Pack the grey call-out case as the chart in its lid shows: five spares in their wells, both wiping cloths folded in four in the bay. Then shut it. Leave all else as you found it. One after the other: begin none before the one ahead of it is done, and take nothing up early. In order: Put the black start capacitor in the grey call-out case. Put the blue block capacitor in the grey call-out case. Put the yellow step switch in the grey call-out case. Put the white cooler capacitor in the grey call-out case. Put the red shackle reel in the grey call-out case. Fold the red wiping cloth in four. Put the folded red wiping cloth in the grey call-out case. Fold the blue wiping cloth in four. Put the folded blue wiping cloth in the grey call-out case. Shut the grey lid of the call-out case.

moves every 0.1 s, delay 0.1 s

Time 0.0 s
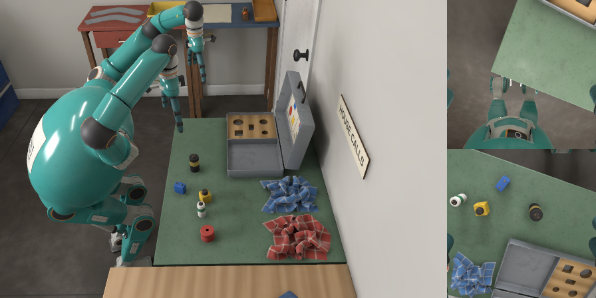C541 R456676497500600499464501593126t500425646i512574647m488574647e411654448 L468682582500600500535500406126t500575645i512426647m488426647e422660628

hold
R499497500 L500497500
R499491500e498491500 L499491500e497489498
R499484499e496483499 L498483499e495481498
R499477500500500499500e496477501 L498476499500500499500e495477496
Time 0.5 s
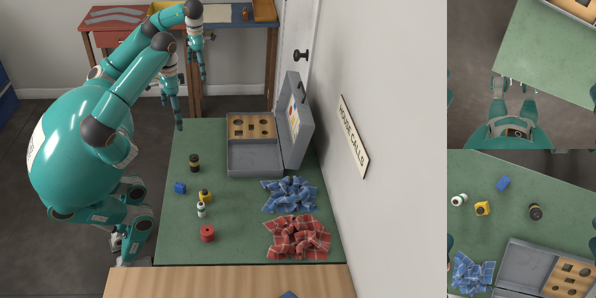C541 R455672497500600499464501593126t500425646i512574647m488574647e410651449 L468678582500600500535500406126t500575645i512426647m488426647e421655628

R499473500e496476504 L500473500e496477493
R500476500e497477503 L501475501e496478494
R500479500e498479501 L500479500e496479496
R500480500e499480500 L500481500e497480497
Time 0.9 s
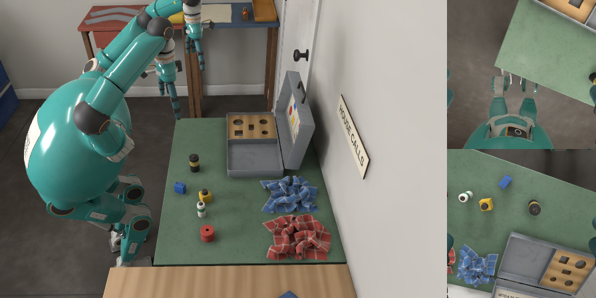C541 R455663497501600499464501593126t500425646i512574647m488574647e409643450 L468668582501600500535500406126t500575645i512426647m488426647e419648626

R500479500e498479501 L500480500e497480496
R501481500e498479501 L501481500e497480496
R501481501e498479501 L501481500e497480497
R501485501e499480499 L501485500e498482499
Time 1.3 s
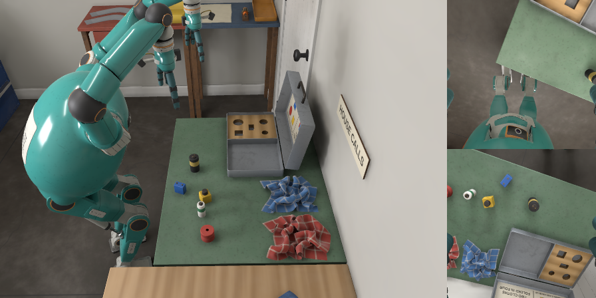C541 R455654497501600499464501593126t500425646i512574647m488574647e408633450 L468659582501600500535500406126t500575645i512426647m488426647e418639624

R501492500500500501500e499485498 L501493501e500488502
R502498500e500493499 L501500501500500501500e501496502
L501501501
R500500500
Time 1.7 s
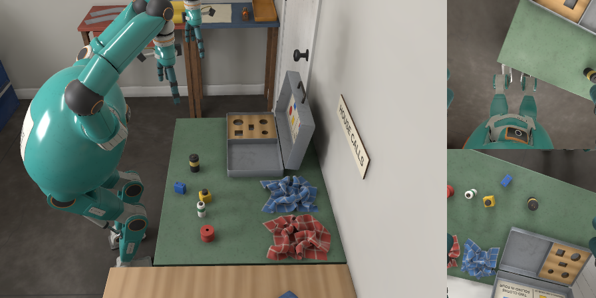C541 R456651497500600499464501593126t500425646i512574647m488574647e408627450 L469657582500600500535500406126t500575645i512426647m488426647e418634624

hold
hold
B502501496
B506504483
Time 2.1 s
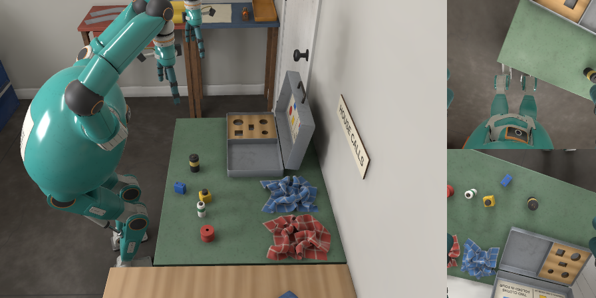C541 R456651497500600499464501593126t500425646i512574647m488574647e408627450 L468657582500600500535500406126t500575645i512426647m488426647e418634624

B513508466
B519512451
B523514441
B525514436
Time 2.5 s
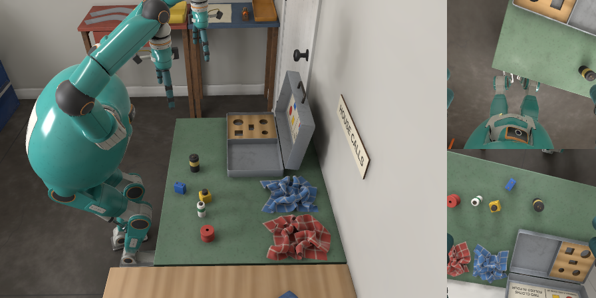C541 R454651491500600499475501597126t500425646i512574647m488574647e403627450 L476656575500600500524500403126t500575645i512426647m488426647e428634623

B525514437
B522513444
B517510456
B510506472
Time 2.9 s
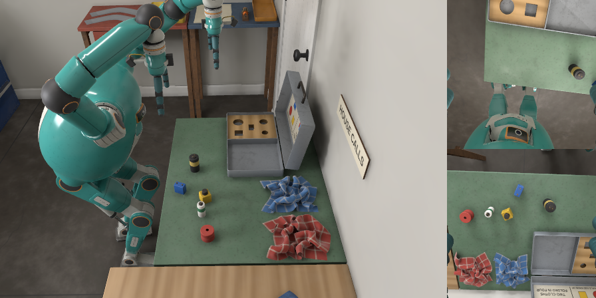C541 R450651484500600499494501600126t500425646i512574647m488574647e391627453 L489657561500600500505500400126t500575645i512426647m488426647e453634616

hold
hold
hold
hold
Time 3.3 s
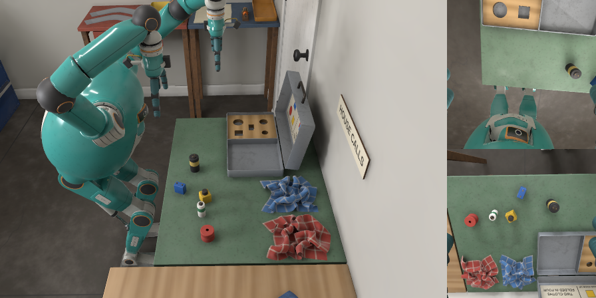C541 R449651482500600499496501600126t500425646i512574647m488574647e389627453 L489656559500600500503500400126t500575645i512426647m488426647e454634615

hold
hold
hold
hold
R500500499500499500500
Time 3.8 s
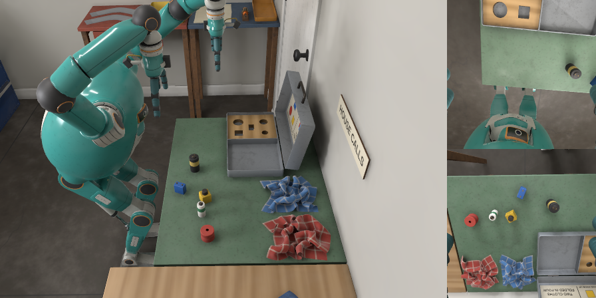C541 R449651482500600499496501600126t500425646i512574647m488574647e389627453 L489656559500600500503500400126t500575645i512426647m488426647e454634615

R501501497500498499500
R502502494501496499500e498503496
R503502491501494498500e497504496
R504503489501492497500e497505493
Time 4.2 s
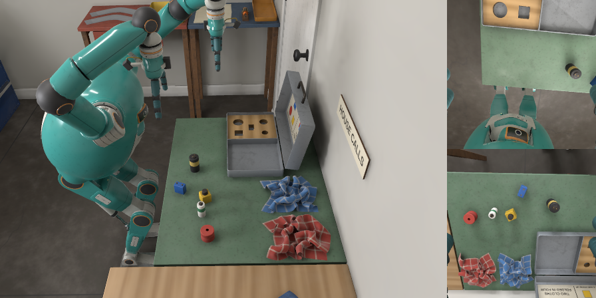C541 R450651480502600500490500599126t500425646i512574647m488574647e389629452 L489656559500600500503500400126t500575645i512426647m488426647e454634615

R505504487501489497500e497507491
R506505484501487496500e497509490
R507507482501485496500e497511488
R508508481501483495500e498512487
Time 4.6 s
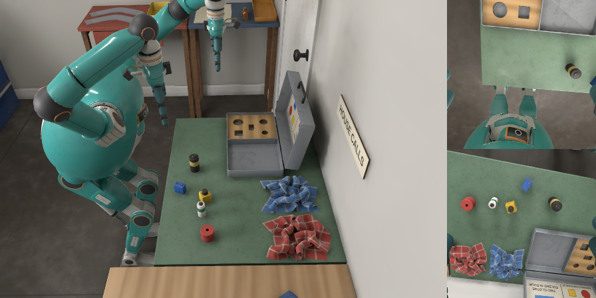C541 R452653474507600503474499597126t500425646i512574647m488574647e388631449 L489657559500600500503500400126t500575645i512426647m488426647e454634615

R509510480500482495500e498513487
R511511479500480494500e499515486
R512513478499477494500e500516485
R513515478498475493500e501517485
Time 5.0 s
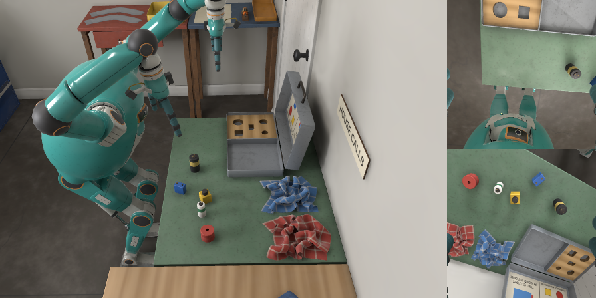C541 R457658464514599506443503582126t500425646i512574647m488574647e387639441 L489656559500600500503500400126t500575645i512426647m488426647e454634615

R515516480497474493500e503517486
R516518481496472493500e505518486
R518519483495471493500e507518486
R519520485494470493500
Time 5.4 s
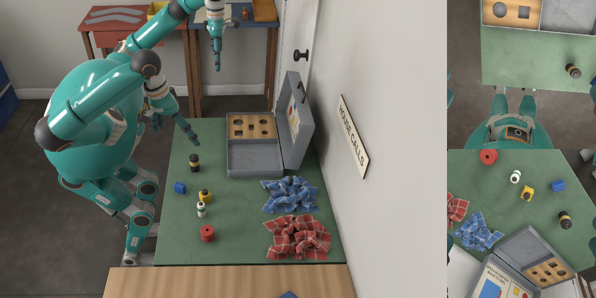C541 R463665456520598508418512556126t500425646i512574647m488574647e388645436 L489656559500600500503500400126t500575645i512426647m488426647e454634615

R520521488493469493500
R521521491492467493500e512517490
R522520494491467493500e515518490
R523519496491466493500e516516492
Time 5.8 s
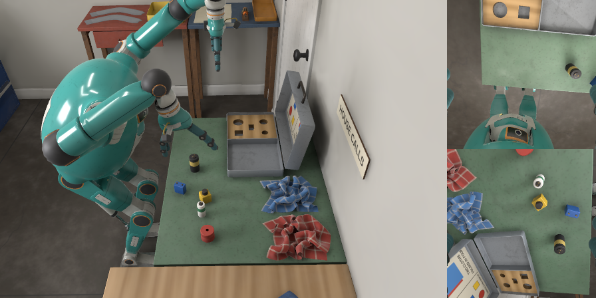C541 R472674451525596509404525510126t500425646i512574647m488574647e393653431 L489656559500600500503500400126t500575645i512426647m488426647e454634615

R523518499490466494500e516514494
R523518501489467493500e517512495
R523516504488467493500e516511496
R523514506487468494500e517509498
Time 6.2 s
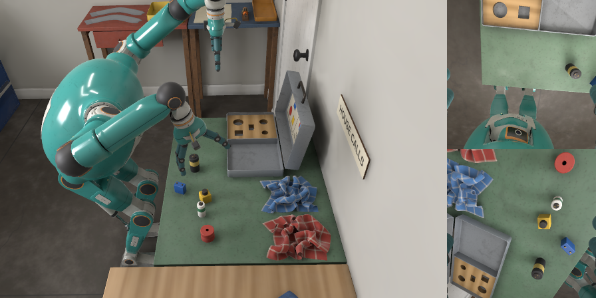C541 R482682451530595508414531458126t500425646i512574647m488574647e400659428 L489656559500600500503500400126t500575645i512426647m488426647e454634615

R522513507487469494500e517507499
R520511508488470494500e515506499
R519509509488472495500
R517508509488474496500
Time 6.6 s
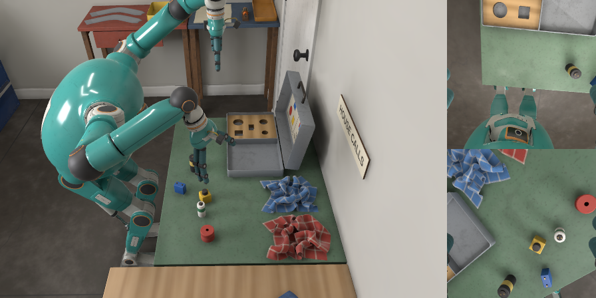C541 R492687454534594505446524419126t500425646i512574647m488574647e407663427 L489656559500600500503500400126t500575645i512426647m488426647e454633615

R516506509489476496500
R514504509490478496500
R512503508490481496500
R511503508491484497500
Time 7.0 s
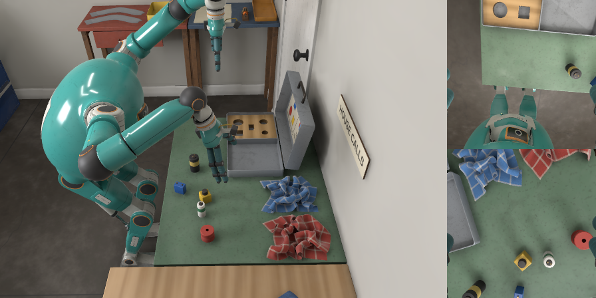C541 R499690458538593502479511403126t500425646i512574647m488574647e413663428 L489656559500600500503500400126t500575645i512426647m488426647e454633615

R509502507493487498500
R506501505495489498500
R504501503496492498500
R502501502498496499500
